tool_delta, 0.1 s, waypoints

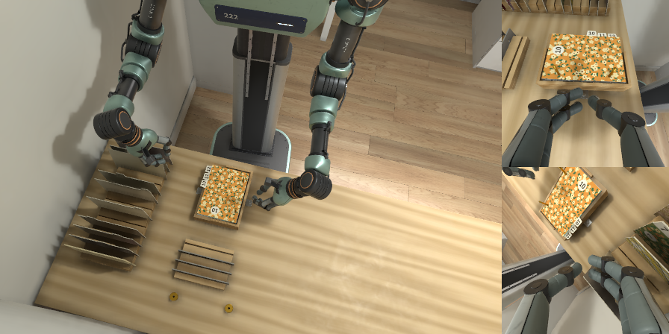R -214 1059 528, 37 92 10, -76 36 -54, 8, tips 0 -13 145, 12 12 146, -12 12 146. L 86 1158 442, -60 79 15, 24 0 97, 7, tips 0 12 145, 12 -12 147, -12 -11 147. Base. Camera 1245, 4 90 42, 100 -5 0

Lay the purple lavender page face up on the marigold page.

R455528483488488464501t500501500i500500500m500500500 L499499500500500499499t500500500i500500500m500500500 B500500500
